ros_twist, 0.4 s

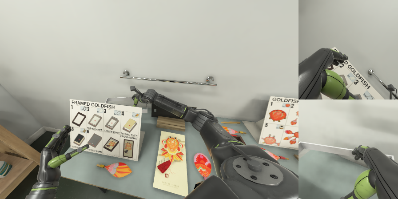R 645 -189 139, 28 55 -79, 89 -45 0, 96, tips 13 -11 122, 21 120 114, 5 113 118, -12 122 112, -29 120 90. L 423 107 255, 47 -88 10, -83 -48 -29, 96, tips 15 12 123, 21 -106 124, 4 -106 125, -13 -107 122, -28 -104 102. Base. Camera 98 -42 603, 70 -37 -60, -47 -88 0

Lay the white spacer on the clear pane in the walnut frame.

right_twist: {linear: {x: -0.069, y: -0.004, z: 0.160}, angular: {x: 0.00, y: 0.00, z: -0.28}}
right_gripper: {position: 0.096}
right_thumb: {thumb_x: 0.000, thumb_y: 0.000, thumb_z: 0.000}
right_index: {index_x: 0.000, index_y: 0.000, index_z: 0.000}
right_middle: {middle_x: 0.000, middle_y: 0.000, middle_z: 0.000}
right_ring: {ring_x: 0.000, ring_y: 0.000, ring_z: 0.000}
right_little: {little_x: 0.000, little_y: 0.000, little_z: 0.000}
left_twist: {linear: {x: 0.000, y: 0.001, z: 0.000}, angular: {x: 0.00, y: 0.00, z: 0.00}}
left_gripper: {position: 0.096}
left_thumb: {thumb_x: 0.000, thumb_y: 0.000, thumb_z: 0.000}
left_index: {index_x: 0.000, index_y: 0.000, index_z: 0.000}
left_middle: {middle_x: 0.000, middle_y: 0.000, middle_z: 0.000}
left_ring: {ring_x: 0.000, ring_y: 0.000, ring_z: 0.000}
left_little: {little_x: 0.000, little_y: 0.000, little_z: 0.000}
cmd_vel: {linear: {x: 0.000, y: 0.000}, angular: {z: 0.000}}
